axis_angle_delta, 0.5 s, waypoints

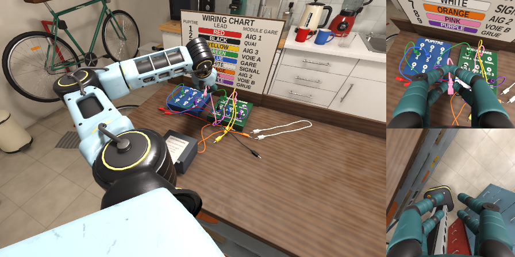R 396 -285 195, 0 0 -100, -23 -97 0, 25, tips 19 -20 131, 19 20 131, -19 20 131, -19 -20 131. L 383 623 172, 39 49 -78, 79 -61 1, 0, tips 19 3 131, 19 -8 131, -19 -11 130, -19 11 130. Base. Head 66 44. Camera 85 76 530, 29 66 -69, 92 -40 0

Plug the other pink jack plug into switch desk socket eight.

right position: 0.0 0.0 0.0; gripper: 2.5; thumb: 0.0 0.0 0.0; index: 0.0 0.1 0.0; middle: 0.0 0.0 0.0; ring: 0.0 0.0 0.0
left position: -1.1 11.2 -4.3; rotation: 0.27 -0.34 -0.90 30.9; thumb: 0.0 -2.5 -1.7; index: 0.0 3.7 -2.7; middle: 0.0 3.4 -2.3; ring: 0.0 -3.4 -2.3
base: 0.0 0.0 0.0
head: -0.1 0.0
